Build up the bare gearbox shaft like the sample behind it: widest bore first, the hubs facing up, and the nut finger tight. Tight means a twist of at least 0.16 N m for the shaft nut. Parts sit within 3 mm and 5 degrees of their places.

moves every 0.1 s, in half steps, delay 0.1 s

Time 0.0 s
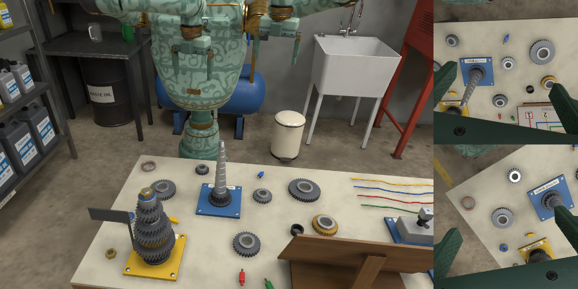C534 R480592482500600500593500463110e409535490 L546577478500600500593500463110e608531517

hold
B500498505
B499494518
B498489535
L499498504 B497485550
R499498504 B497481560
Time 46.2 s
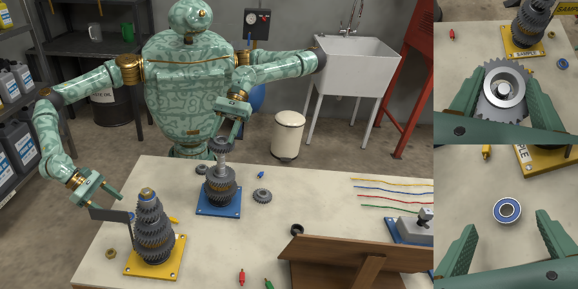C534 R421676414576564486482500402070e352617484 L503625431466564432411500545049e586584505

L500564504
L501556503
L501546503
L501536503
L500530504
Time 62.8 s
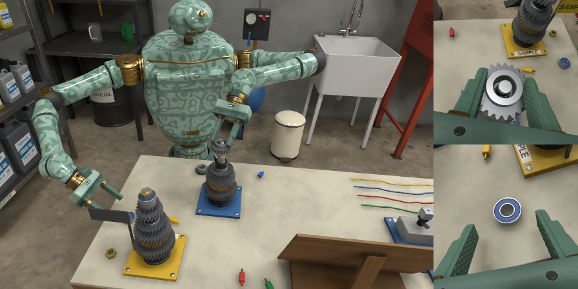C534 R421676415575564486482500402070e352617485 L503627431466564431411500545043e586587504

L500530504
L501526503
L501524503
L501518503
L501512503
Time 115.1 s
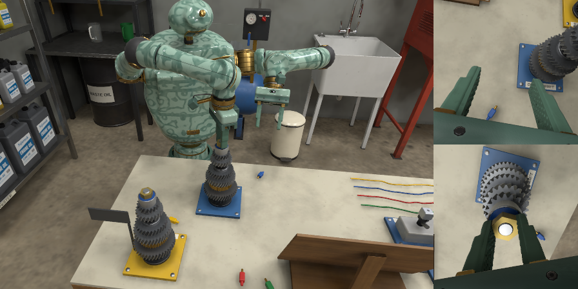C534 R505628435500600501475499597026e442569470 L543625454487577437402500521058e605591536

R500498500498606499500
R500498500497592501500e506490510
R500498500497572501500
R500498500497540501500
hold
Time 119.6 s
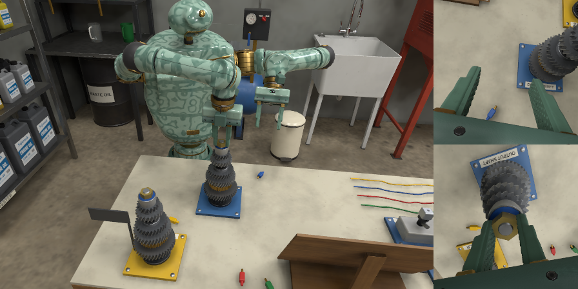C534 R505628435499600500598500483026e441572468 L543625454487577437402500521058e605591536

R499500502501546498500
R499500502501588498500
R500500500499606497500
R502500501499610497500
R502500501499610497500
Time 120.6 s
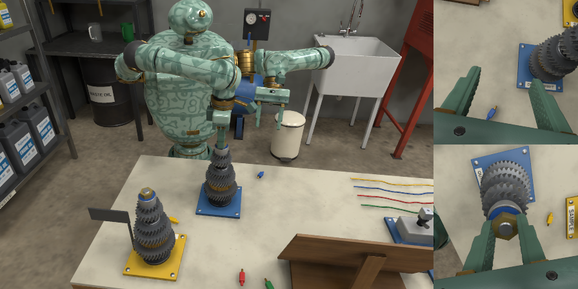C534 R505628435499600501481501402026e441572469 L543625454487577437402500521058e605592535

R501498498497608498500
R501498498497610498500
R501498498497610498500
R501498498497610498500
R501498498497610498500
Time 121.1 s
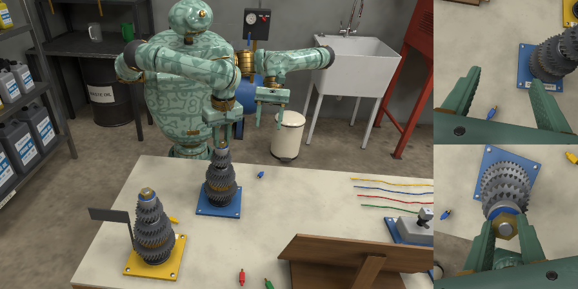C534 R505628435500600501406500466026e441571469 L543625454487577437402500521058e605592535

R501498498498610499500
R499498497498610499500
R499498497497610501500
R499498497497610501500e507490509
R498498499498606499500
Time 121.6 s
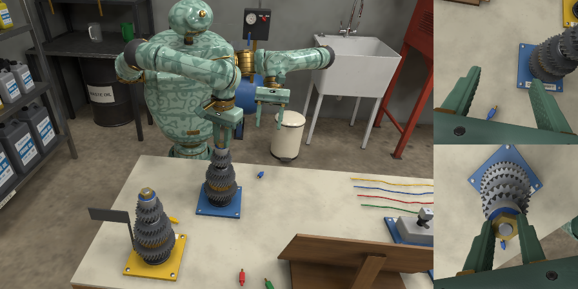C534 R505628435500600501423499564026e442571469 L543625454487577437402500521058e605592536

R498498499498586499500
R498498499497562501500
R498498499497534501500
hold
hold
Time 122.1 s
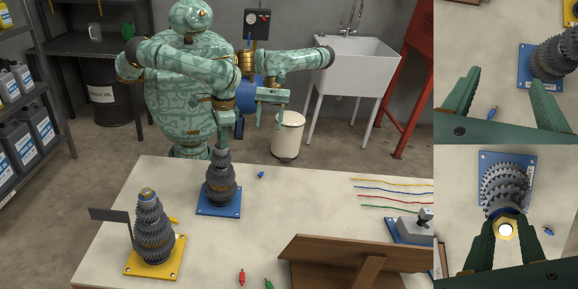C534 R505628435500600501480499598026e442569470 L543625454487577437402500521058e605591536

R498498499498504499529
hold
hold
hold
R501496503499500502500
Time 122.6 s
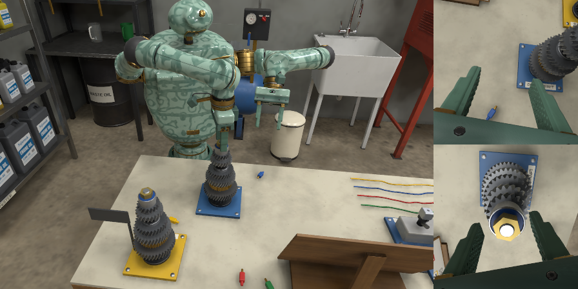C534 R505628435500600500481500598055e442569470 L543625454487577437402500521058e605591536

R497476505499496502500
R491454511500494500500
R475444527500490500500
R458448547500486500500
R446464561500484500500
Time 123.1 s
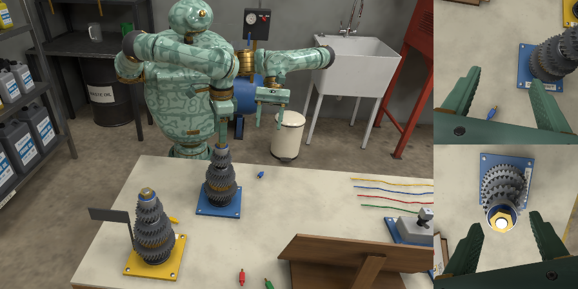C534 R502620438500600500477500597055e439564472 L543625454487577437402500521058e605591536

R441482565502486501500
R448494557502488501500
R460500544502492501500
R478502526503496499500
hold
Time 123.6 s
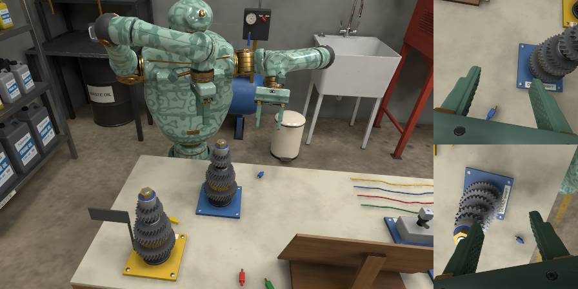C534 R489615452500600499465501594055e421554475 L543625454487577437402500521058e605591536

R499500502
hold
hold
hold
hold
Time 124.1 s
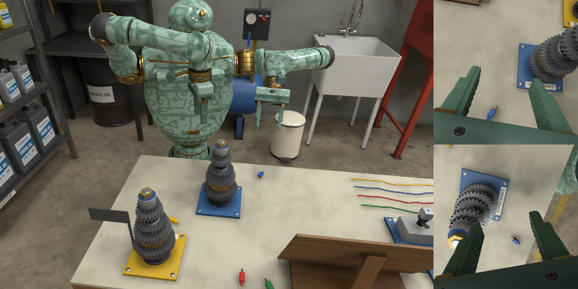C534 R488616453500600500465500594055e419554475 L543625454487577437402500521058e605591536

hold
hold
hold
hold
hold
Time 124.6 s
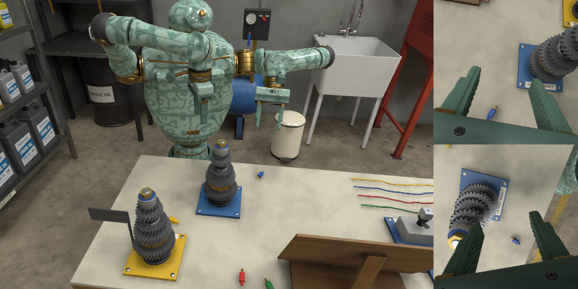C534 R488616453500600500465500594055e419554475 L543625454487577437402500521058e605591536

done
